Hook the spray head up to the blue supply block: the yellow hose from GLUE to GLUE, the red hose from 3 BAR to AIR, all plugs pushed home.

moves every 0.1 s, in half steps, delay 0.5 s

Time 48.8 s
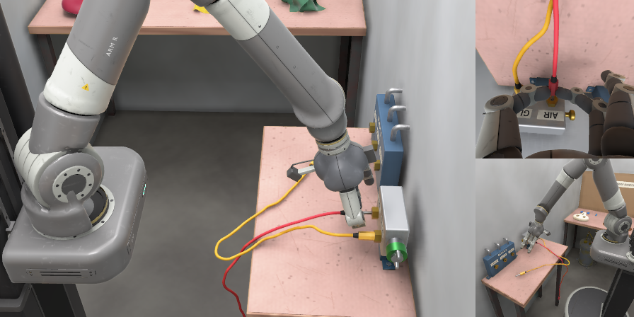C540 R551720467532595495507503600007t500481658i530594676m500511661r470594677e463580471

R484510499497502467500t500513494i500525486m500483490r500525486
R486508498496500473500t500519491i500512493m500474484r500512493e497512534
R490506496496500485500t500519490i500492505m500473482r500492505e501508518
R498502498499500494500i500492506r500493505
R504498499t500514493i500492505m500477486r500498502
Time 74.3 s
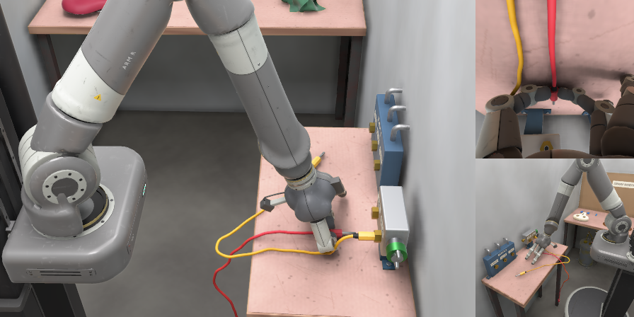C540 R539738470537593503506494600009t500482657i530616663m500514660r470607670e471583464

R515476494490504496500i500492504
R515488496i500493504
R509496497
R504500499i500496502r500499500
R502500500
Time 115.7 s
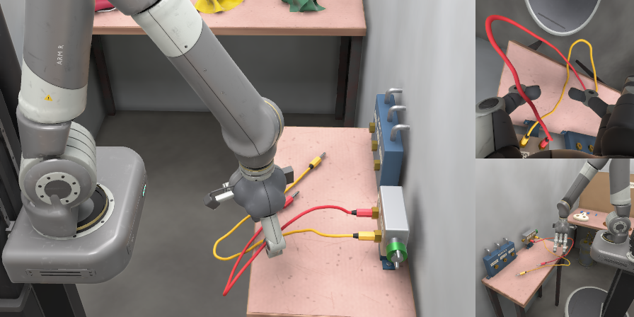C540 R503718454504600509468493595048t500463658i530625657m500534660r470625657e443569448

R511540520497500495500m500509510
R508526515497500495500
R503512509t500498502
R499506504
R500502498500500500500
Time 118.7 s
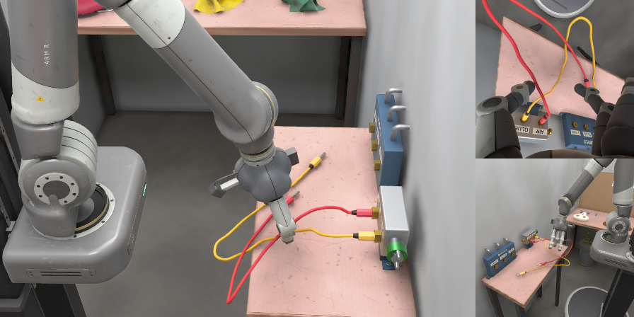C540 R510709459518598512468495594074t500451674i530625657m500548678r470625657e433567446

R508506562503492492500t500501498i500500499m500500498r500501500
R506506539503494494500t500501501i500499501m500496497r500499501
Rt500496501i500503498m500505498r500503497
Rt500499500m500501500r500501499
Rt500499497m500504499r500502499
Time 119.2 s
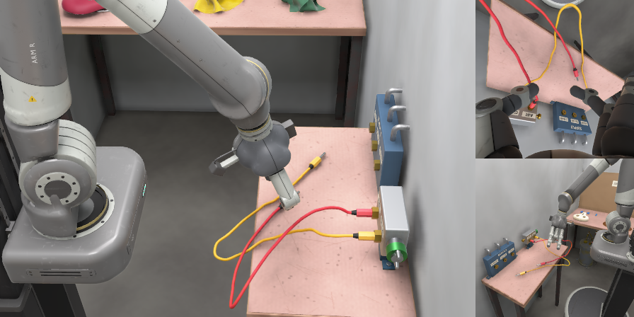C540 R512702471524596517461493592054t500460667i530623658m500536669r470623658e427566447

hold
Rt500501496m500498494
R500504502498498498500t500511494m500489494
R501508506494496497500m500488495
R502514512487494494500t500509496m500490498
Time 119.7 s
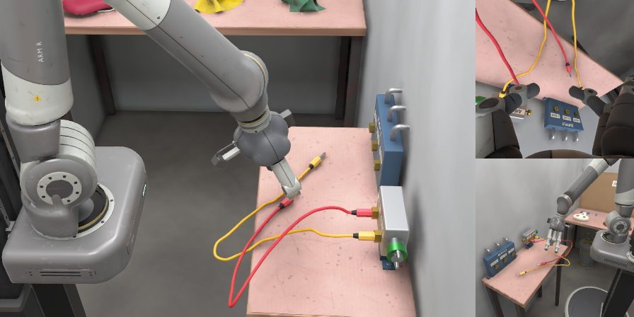C540 R512703476525595519458493591053t500460665i530624657m500537667r470625657e428566447

R503520517484492489500
R503526521484490487500t500503500m500495500
R502530523486488488500t500505500m500495500
R504532525490486488500t500504500m500498499r500501499
R507538532498482489500t500509497i500497502m500490495r500498501e534510540
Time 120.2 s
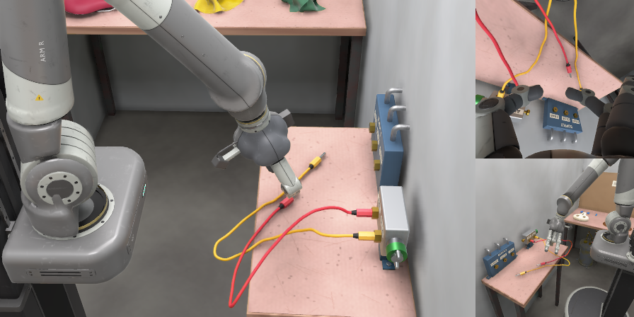C540 R513705477528595515456499590034t500470658i530624658m500527660r470623658e429566448

R509544534504478490500t500503500i500501499m500499500r500502498e539514547
R507542530507480493500t500502499i500500499m500494499r500502498
R505530519512486498500t500506497i500499500m500489495r500500499
R504522513514490498500t500501500i500503497m500499500r500504497e542510489
R506526515520488499500t500499502i500503497m500506503e551514488
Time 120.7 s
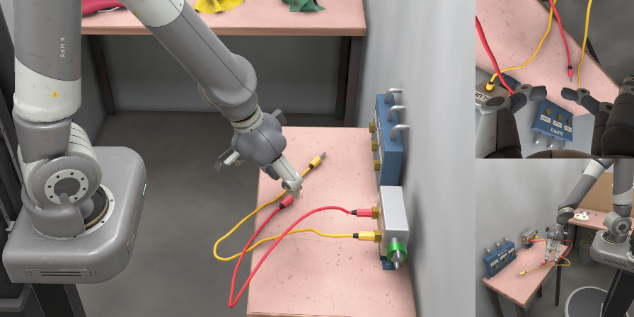C540 R514713484536593509445514583021t500476657i530623659m500520658r470622660e437568455

R505532519524488502500i500504496r500509492
R504530515526490504500i500503497r500505496
R503526509524492504500r500503497
R503520507516494501500i500505495
R503514505508496499500i500506495
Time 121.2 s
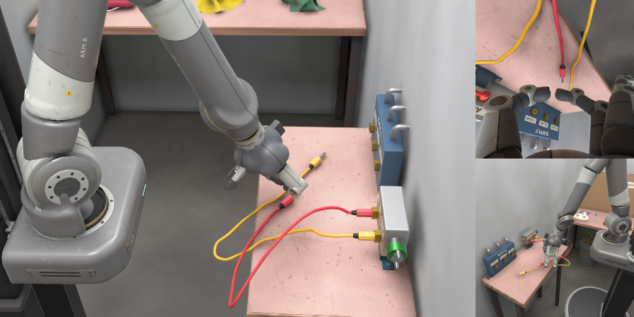C540 R516722491537590524434507575012t500480656i530618663m500514657r470620661e450572457

hold
R500502498502500500500
Ri500505496
R500502500i500505496
Ri500505496
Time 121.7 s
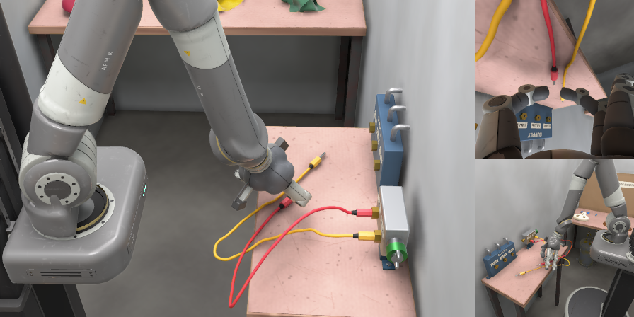C540 R517729494533585542429493570019t500478658i530616665m500520660r470625657e463577454

Ri500504496
Ri500503497
hold
hold
R500512500498498502500
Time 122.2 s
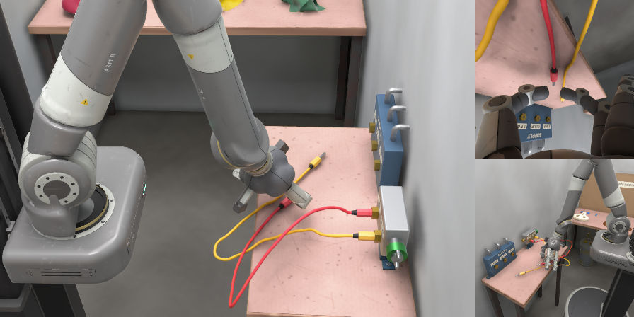C540 R517729494533585542429492570019t500478658i530622660m500520660r470625657e464577453

R500524498497496504500
R500534498495496503500
R500536498495496503500
R500528500
R500518500498500502500t500505500m500496500
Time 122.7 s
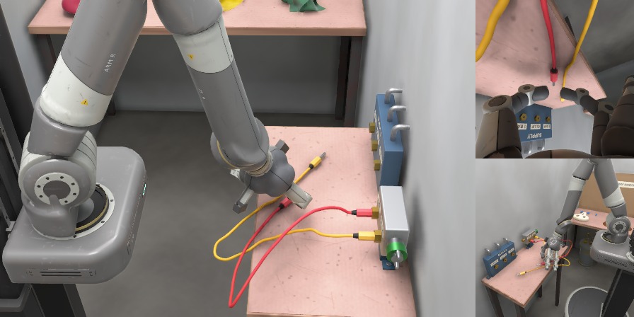C540 R517730494532585542429492570019t500478658i530624657m500520660r470625657e465578454

R500510500m500495500
R500506500t500505500
R500506500t500504500m500500501
Rt500501499i500499501m500495498r500499501
Rt500507495i500494505m500485492r500494505
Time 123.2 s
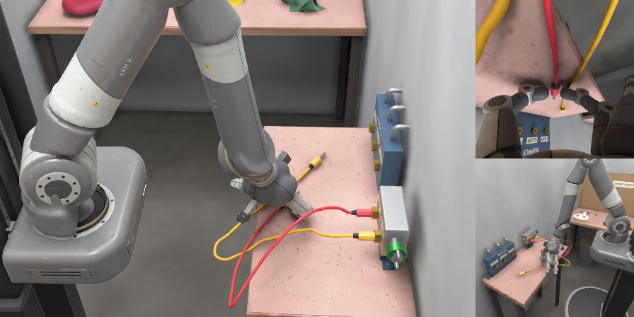C540 R517738494528587540427492568018t500478658i530624657m500519660r470625657e473583456

Rt500513492i500493506m500476485r500493506
Rt500516491i500492506m500475484r500492506
Ri500492506r500492506
Ri500492506m500474484r500492506
R498500500i500492505r500492505
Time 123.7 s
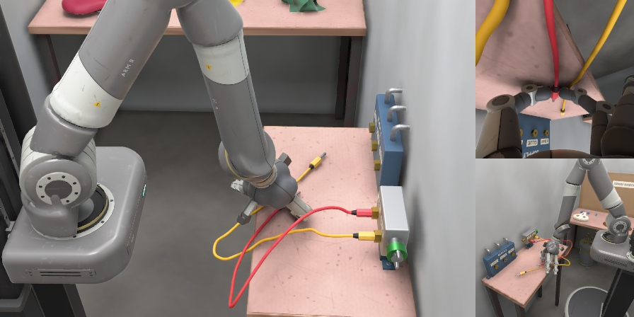C540 R517739494529587540427493568010t500482657i530623658m500515659r470623658e473583457

R500492500i500492505r500492505
R504478503500504500500t500517490i500492505m500474483r500492505
R507466505500508500500t500515492i500492505m500478486r500492505
R513466508502514500500t500511494i500492505m500483490r500492505
R524470512502522500500t500508496i500491504m500487493r500491504
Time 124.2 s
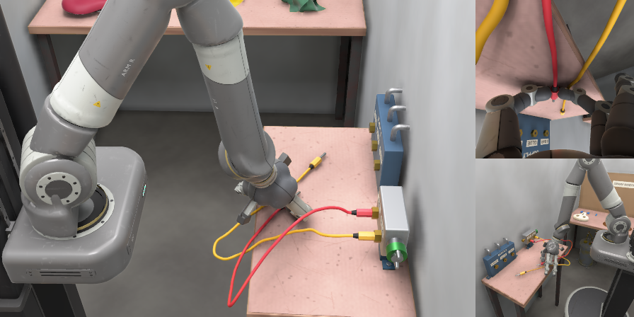C540 R517739494529587540427493568009t500482658i530611668m500515660r470611667e473583457

R533480520500528500500t500509495i500494503m500485492
R537490524498532498500t500511494m500483490r500496502
R539494524498534498500t500513493i500498501m500480488r500498501
R541494523500536498500t500514491m500478486
R539494521500536500500t500516490i500499500m500475484r500499500
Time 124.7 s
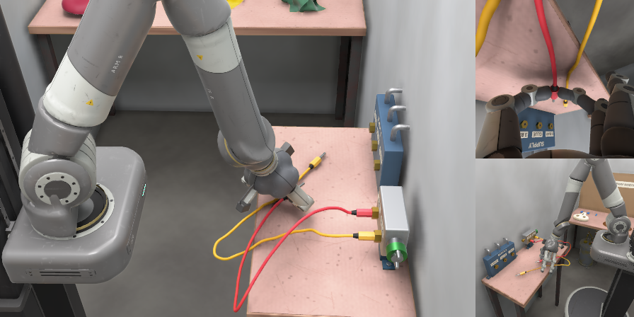C540 R520731495533587537435492576009t500482658i530598675m500515660r470599675e466579456

R539494523500536500500t500517489m500473482
R541492525500536498500
R541492523498536498500r500501500
R541494523498536498500
R539494523498534498500
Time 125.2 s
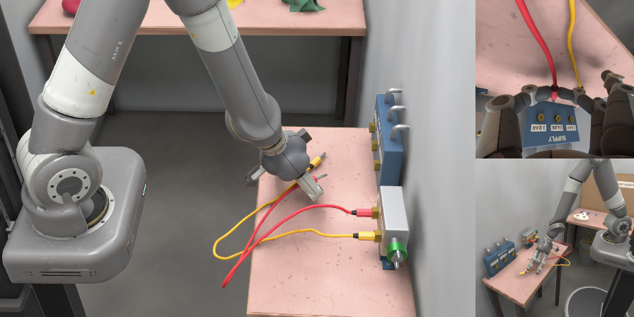C540 R531729502543587524464492593009t500482658i530594677m500515660r470594677e462580470

R538494518498528498500
R532496513498522498500
R523498508500514498500
R513498504t500516490m500475484r500499500
R506498499498502500500t500514491i500499500m500477486
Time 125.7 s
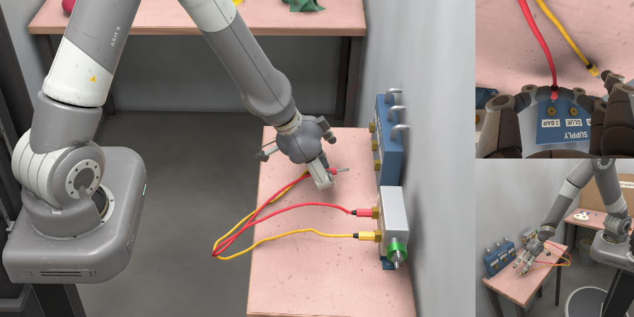C540 R543728508549587508497493600009t500482658i530594677m500514660r470595676e455585490

R502500498t500511494i500497501m500482490r500496501
Rt500508495m500487492r500497501
Ri500499500r500499500
R500500498i500501500r500502500
hold
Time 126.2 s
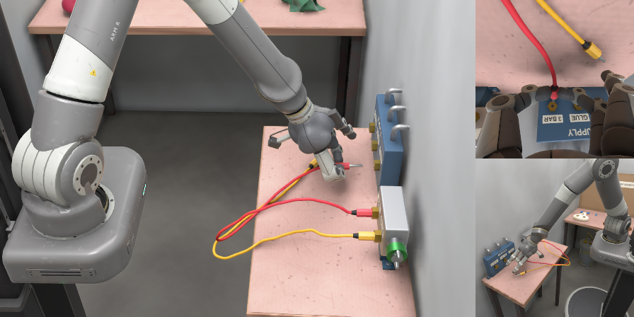C540 R548727510550586502509493599009t500482658i530594677m500514660r470594677e453589498

hold
R506496499501498504500i500501499r500501499
R512492498501496506500
R519490495501496508500t500509495m500485492
R517490497501496508500i500501500m500486492
R518492499t500510494m500484491
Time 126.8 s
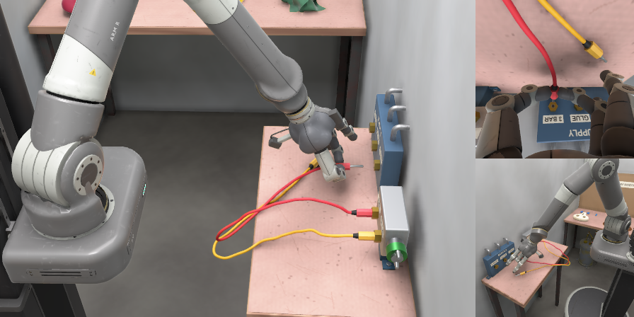C540 R548727510550586501509493599009t500482658i530593677m500514660r470594677e453589498

R516498499502500502500t500512493m500481489
R514500498t500509495i500499501m500486492r500499501
R514500498i500499500
R512500498
R510498500t500506497m500490495
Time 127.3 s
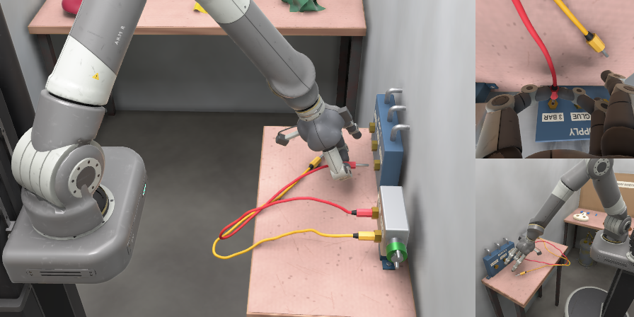C540 R552725509545589503506493600009t500482658i530594676m500514660r470594676e459588491

R504500501501498496500t500502499i500501500m500496498r500501500
R500502500499496492500t500499500m500501500
R498504500500496490500t500498500m500502500
R498506500500496488500t500496500m500504500
R496510501501494482500t500495500m500505500
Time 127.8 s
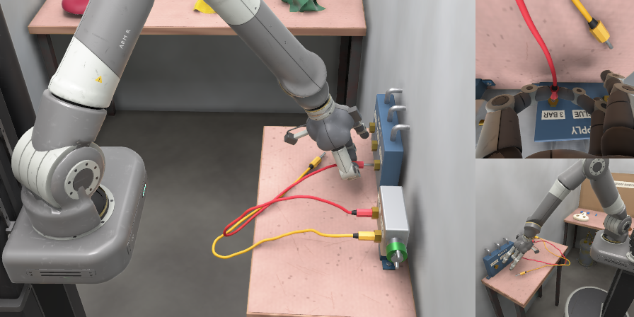C540 R556725509545589504506493600009t500482658i530593677m500514660r470594677e462589490

R496510501500492478500t500506499i500530480m500495499r500530480
R496510501499492480500t500507499m500494499
R496508499501492484500t500502499
R498506500500496490500t500503498i500508494m500495497r500507494
Rt500509495i500497503m500485491r500497503
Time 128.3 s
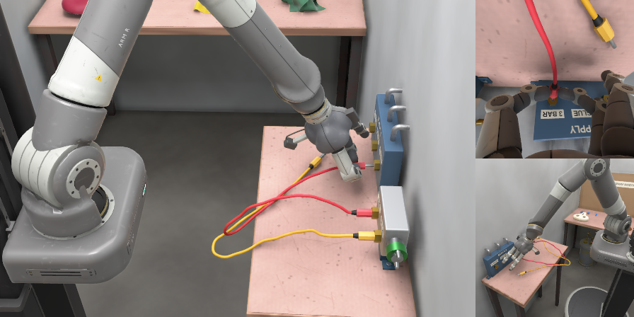C540 R557726509553585505502492600015t500479659i530594677m500517661r470595677e460590494

R502500500t500516491i500493506m500476485r500493506
R508498499t500517490i500492506m500475483r500492506
R516496499t500517490i500492506m500475484r500492506
R526496500i500492506r500492506
R536496500i500492505r500492505
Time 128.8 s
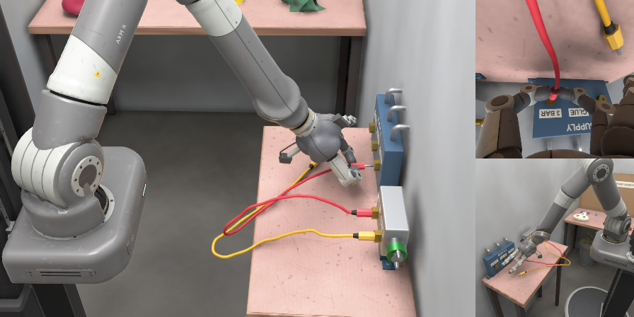C540 R556727509564576509495493600012t500481658i530624657m500516660r470624658e457592500

R547496499i500492505r500492505
R551496498i500492505r500492505
R549496498i500492505r500492505
R541498499i500492505r500493504
hold
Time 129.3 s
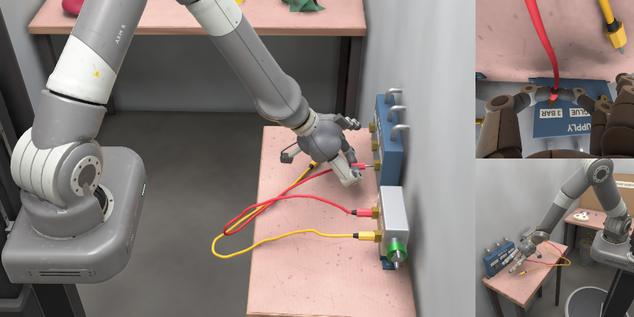C540 R557727509563577508496493600010t500482657i530612667m500514658r470612667e458593500

hold
R504502499
R500500500t500512494m500481490
R498502500t500504498m500493497r500499500
R496502499t500499500i500501500m500500499r500501500
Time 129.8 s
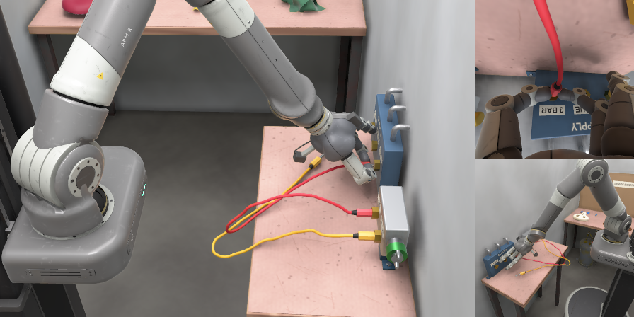C540 R564726508564576509495493600008t500483656i530600674m500514658r470602673e462593498

R492504501t500498500m500502500
R488504500t500497499m500502499
R482504501
R480504501t500503500i500525482m500497500r500522484
R482502501t500510497i500520486m500487495r500517488
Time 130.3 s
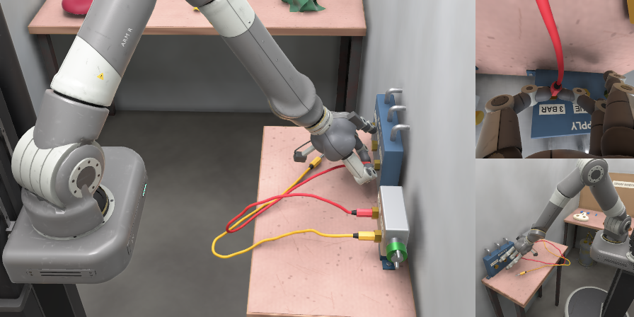C540 R564726508564576509495493600009t500482657i530598675m500514659r470600674e461593498

R486502500t500516493i500509494m500479488r500508494
Rt500517491i500494504m500476485r500496503
Rt500517490m500475484r500492506
R498502502t500517490i500492505r500492505
R502502502i500492505r500492505
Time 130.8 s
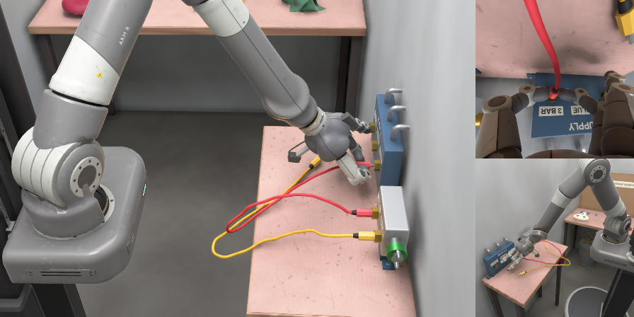C540 R560727509564576509495493600014t500480657i530611668m500517659r470613667e459593499

R512502500i500492505r500493504
R522502500i500492505r500492504
R533500499
R541500499m500476486r500494503
Rr500494503
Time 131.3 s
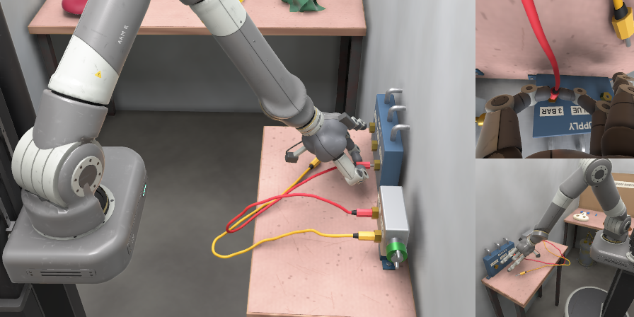C540 R559726509564576508496493600011t500482658i530608669m500515659r470609669e458593499

R522500500
hold
hold
hold
R508500501
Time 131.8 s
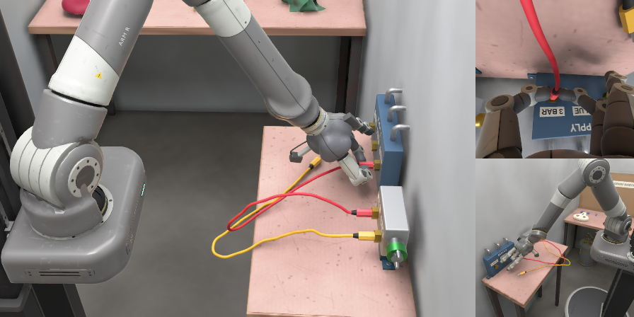C540 R562727508563577508496493600010t500482657i530599675m500516657r470599674e461594499

R495500503
R494500501
hold
hold
R502502500t500509495m500487494
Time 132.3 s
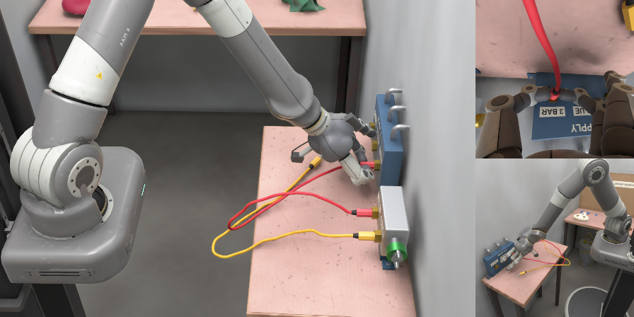C540 R562727508564577508496493600010t500482657i530599675m500516657r470595676e461594499

R506502501t500499500m500499500
Rt500498500m500501500
R504500501t500497500m500502500
R502500500m500502500
R500498500
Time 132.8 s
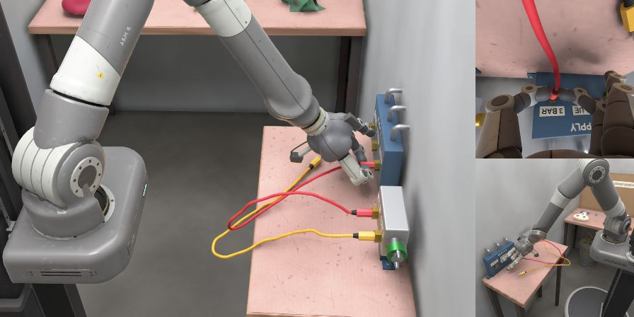C540 R562727508564576508496493600010t500482658i530599675m500516658r470595676e460593499

R496494499t500499500
R494486501500498500500
R489480504500494500500t500499500i500507496r500508496
R483476507500490500500i500514491m500501501r500517491
R474476512500482502500i500515491r500519489
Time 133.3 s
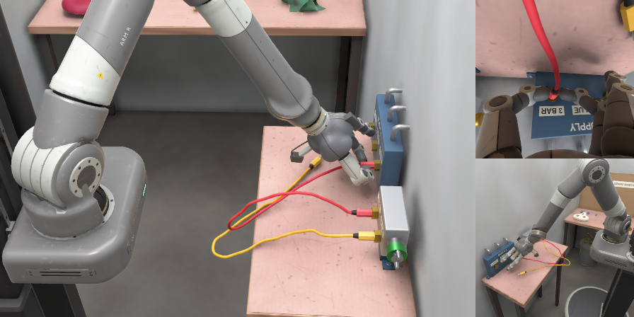C540 R562727509564576509495493600016t500479658i530599675m500518658r470595676e460593499

R469478515500476502500i500514490r500516489
R469486517500470502500i500513490m500501501r500512491
R468492521499466504500r500510492
R468496521499466504500i500506495
R468500523499466504500r500503497
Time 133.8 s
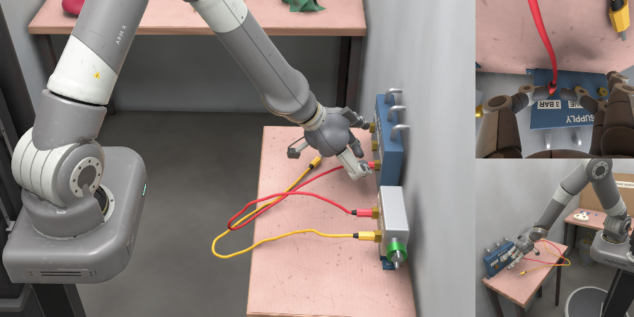C540 R559722510563577512489493599018t500478657i530608670m500519659r470607670e458588492

R466506523499466504500
R466510521499466504500i500501499
R468514521499466504500r500503497e537504445
R468518523499466504500
R470524523501468504500r500505496
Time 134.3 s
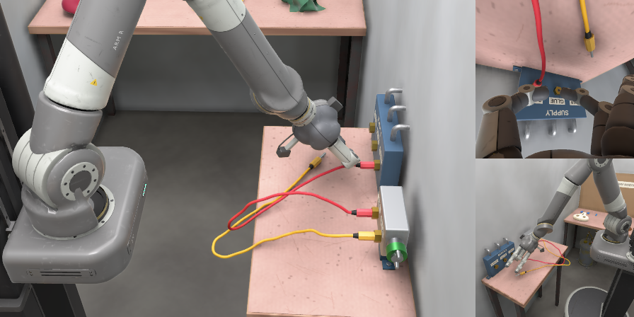C540 R550719516555578529460494592019t500478657i530623658m500520660r470624658e461582477

R472526522502470502500i500502498
R477526517502474502500r500503497
R482524511500482502500r500500499
R491518505500490502500
R495512503
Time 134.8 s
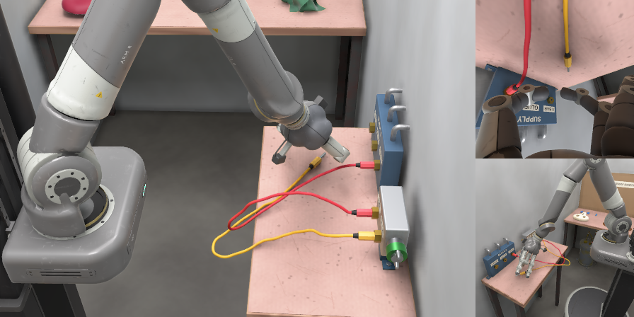C540 R540723523541580544433494574019t500478657i530623659m500520660r470622660e470583465

R498506500r500501500
Rr500500501
R500502500r500500501
hold
R500500500
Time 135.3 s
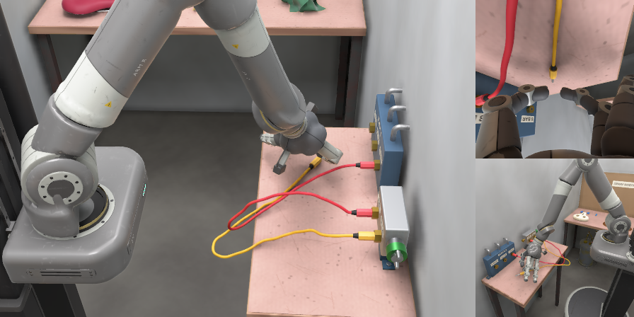C540 R535729527532581550421493561019t500478657i530623659m500520660r470624657e476586462

Rr500501499
hold
hold
R500512500495498503500
R502524500491500507500
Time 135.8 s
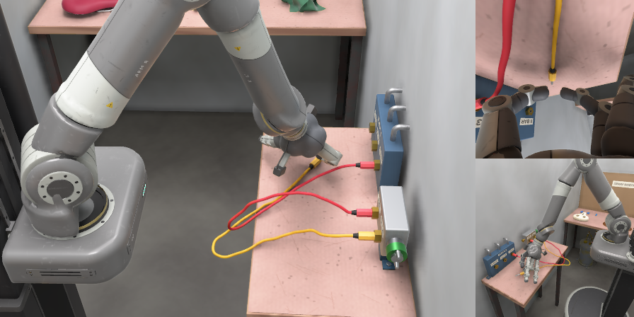C540 R535729526531581550421492561019t500478657i530623659m500520660r470624658e477587462

R504534499489500508500
R502538502488500510500
R502528500493500507500
R500516498497500504500t500504500i500502498m500496500
R498510500t500505500m500495500
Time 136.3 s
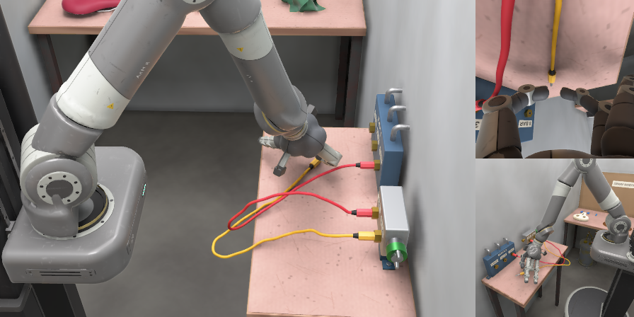C540 R535732526529583547422492562019t500478657i530623659m500520660r470623658e479588462

R500510500m500495500
R500508500t500504500m500495500
R500506500t500501499i500502498m500495498r500501499
R500506500t500507496i500499501m500485492r500498502
Rt500514492i500495504m500477485r500494505
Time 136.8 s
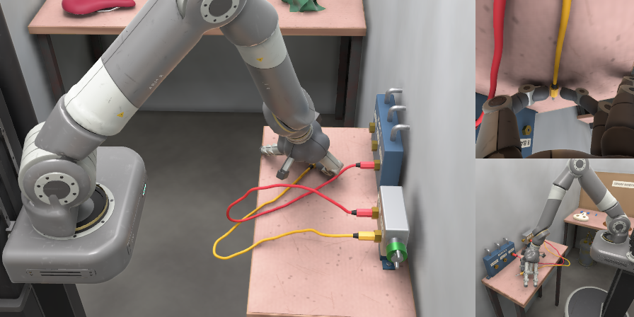C540 R535738526525587542422493562014t500480658i530622659m500517660r470623658e485593459

Rt500516491i500491507m500475484r500491507
Rm500475484r500491507
Ri500492506r500494504
R502500498r500497502
R500494498
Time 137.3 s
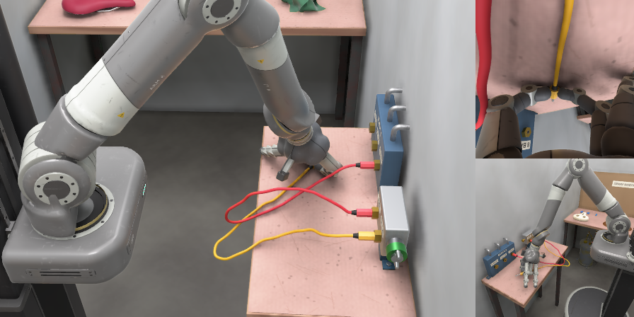C540 R535739527524587543422492562009t500482657i530622659m500514659r470621661e486594459

R502480498498502500500t500517490i500492506m500474483
R502466500496506501500
R502464500495514503500t500514492i500492505m500478487r500501499
R500468502493520507500t500511494i500492505m500482490r500499500
R497478506491526509500t500509495i500492505m500485492r500501499
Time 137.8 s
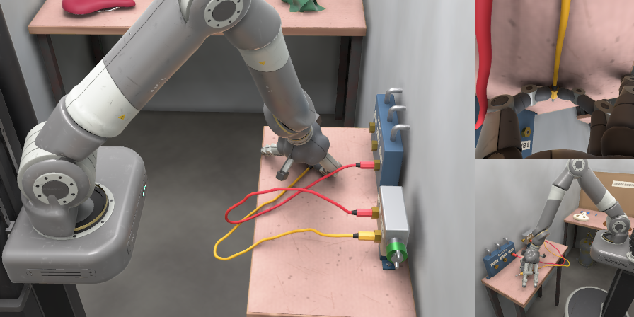C540 R535739527524587543422491562009t500482658i530619662m500514660r470606672e486594457

R499488504488530510500t500511494i500492505m500483490r500504497
R501492504489532508500t500512493i500492505m500480488r500507496
R506494503489534504500t500514492i500492504m500478486
R510494504490534500500t500515491m500475485
R512494504492534499500t500517490m500473483
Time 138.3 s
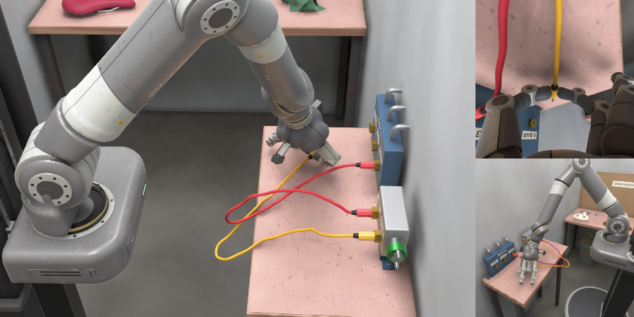C540 R535731527525591534433491574009t500482658i530607670m500514660r470600675e484591451

R516494503493534495500i500497501
R518494501495534493500m500473482r500501499
R520496501498534489500t500517489
R522496500498534488500
R524496500500532486500
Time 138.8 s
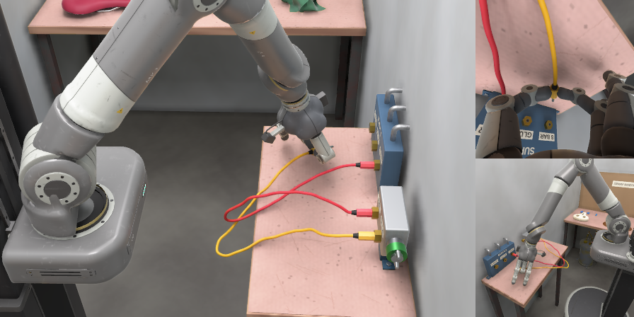C540 R537729527530594516460497592008t500482658i530596676m500514660r470607671e479589463

R529496499503530484500
R529496499505526485500
R524496500504520488500
R516498499501510492500
R511500498501504496500t500516490m500475483
